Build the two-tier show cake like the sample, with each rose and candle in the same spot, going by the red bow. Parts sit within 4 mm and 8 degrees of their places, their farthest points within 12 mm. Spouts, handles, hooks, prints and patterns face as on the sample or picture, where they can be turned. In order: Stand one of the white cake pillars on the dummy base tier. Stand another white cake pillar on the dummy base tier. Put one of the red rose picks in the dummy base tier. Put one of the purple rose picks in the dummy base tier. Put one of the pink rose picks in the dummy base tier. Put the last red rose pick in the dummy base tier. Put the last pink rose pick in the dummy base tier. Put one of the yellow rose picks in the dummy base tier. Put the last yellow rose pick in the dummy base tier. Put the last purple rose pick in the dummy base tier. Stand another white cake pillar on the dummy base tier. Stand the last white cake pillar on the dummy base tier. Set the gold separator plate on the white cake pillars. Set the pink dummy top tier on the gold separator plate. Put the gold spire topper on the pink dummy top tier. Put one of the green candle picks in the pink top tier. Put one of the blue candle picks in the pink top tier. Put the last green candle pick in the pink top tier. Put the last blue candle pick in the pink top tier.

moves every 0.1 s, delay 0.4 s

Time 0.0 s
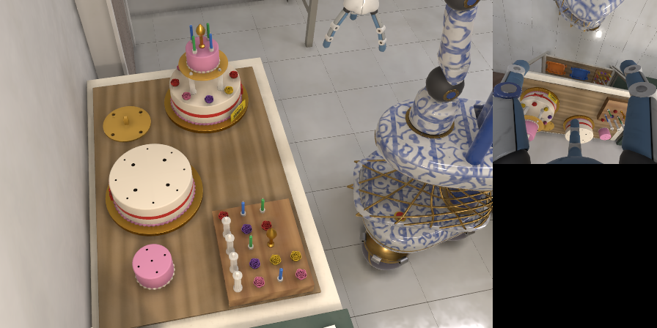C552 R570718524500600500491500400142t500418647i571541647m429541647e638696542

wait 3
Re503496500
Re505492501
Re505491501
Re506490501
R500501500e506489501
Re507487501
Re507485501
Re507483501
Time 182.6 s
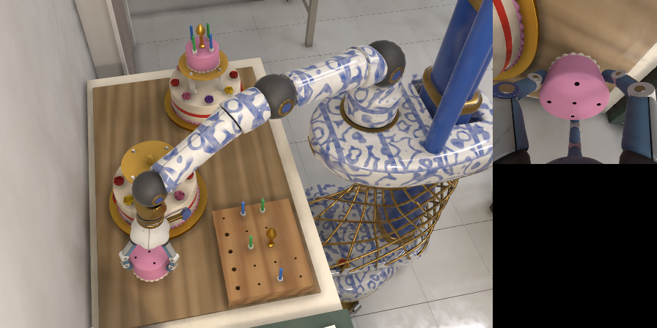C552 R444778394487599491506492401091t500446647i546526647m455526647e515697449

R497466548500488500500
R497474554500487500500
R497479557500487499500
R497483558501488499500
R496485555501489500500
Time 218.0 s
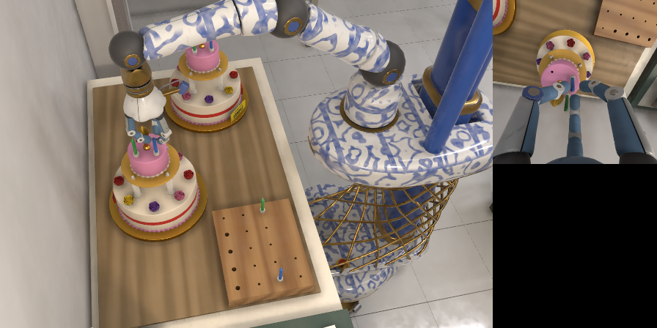C552 R449727443506600500488501401017t500483646i515508647m486508646e521662474

R556528492500500501500
R556528493
R555528493500500500500
R553531492500500501500
R548537493
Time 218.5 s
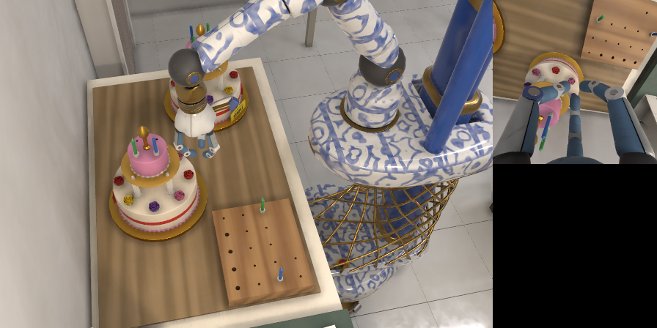C552 R473735440503600501489501401018t500483646i515508647m486509646e542645475

R537540495
R522540497500500500500
R509535499
R503525499
R500517500
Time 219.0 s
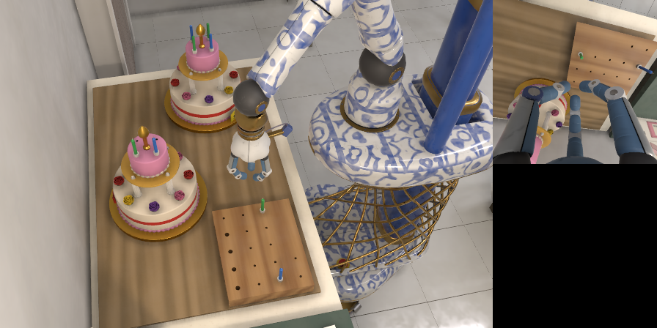C552 R505753436500600500488500401018t500483646i515508647m485509646e554639475

R500510500
R500506500
hold
hold
hold
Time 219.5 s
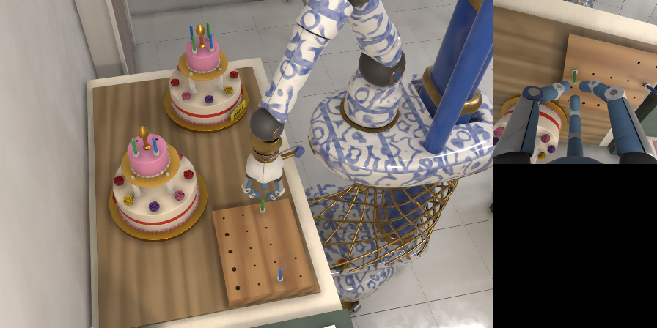C552 R511770435500600500488500401018t500483646i515508647m485509646e548643469

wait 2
R499505500
R499511500
R499517500
R500519500
R500516500
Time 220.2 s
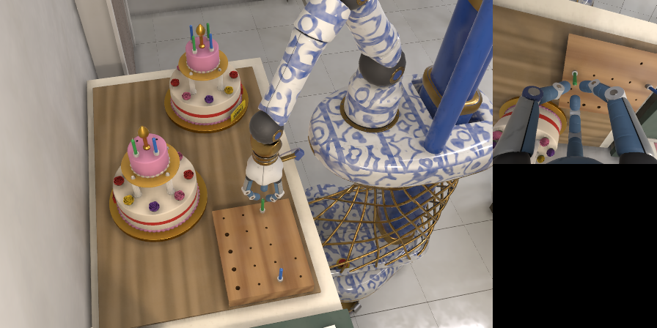C552 R511771435500600500488500401018t500483646i515508647m485509646e547644469

R500511500
hold
hold
hold
R500500500t500504500i496498500m503498500
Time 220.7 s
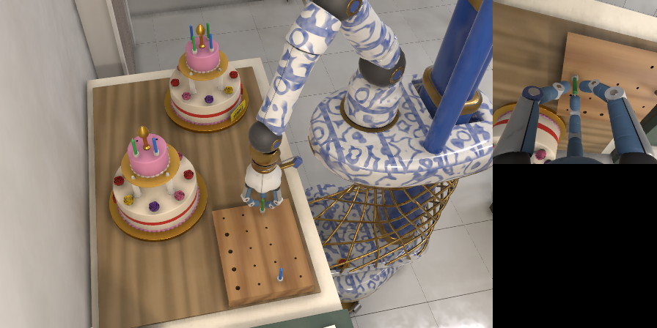C552 R511779435500600500488500401018t500483646i515508647m485509646e543648465

hold
Rt500504500i496497500m503498500
Rt500504500i496497500m504498500
Rt500504500i496497500m503498500
Rt500504500i495498500m504498500
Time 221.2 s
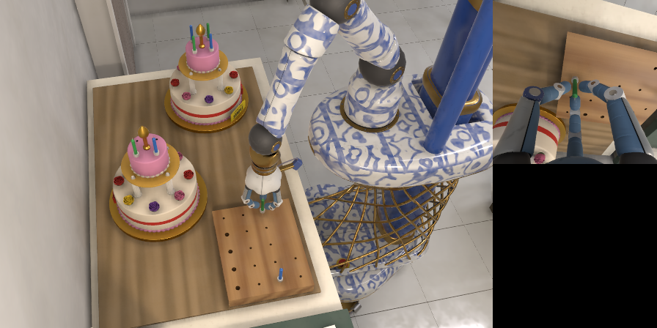C552 R511781435500600500488500401014t500485646i513508647m487508646e542649464

Rt500501500i498499499m501499500
Rt500504497i493496495m506496496
Rt500508495i488493492m511493493
Rt500510494i486492491m513492491
Ri487493492
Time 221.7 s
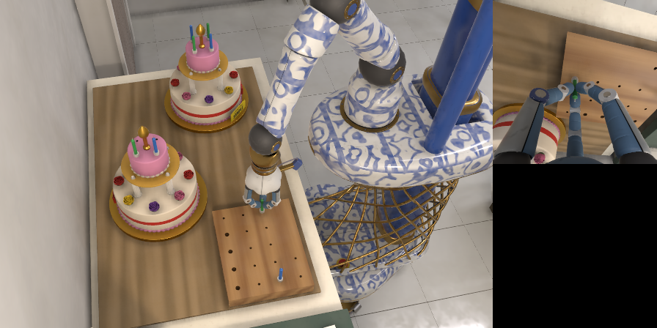C552 R511781435500600500488500401005t500490647i509505648m490506647e542649464

hold
Rm512493493
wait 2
R500490501
R499478501500501500500
R493465503500503500500
R483456506500505500500
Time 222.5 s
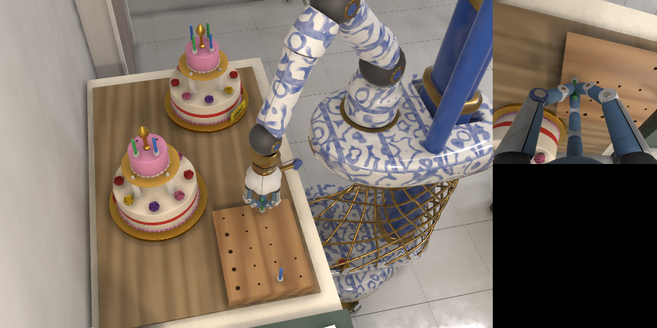C552 R511781435500600500488500401003t500491646i508504646m491505646e542649464

R471454510500507500500
R460457513500510500500
R453461516500511500500
R451464517500512500500
R450465517500513500500
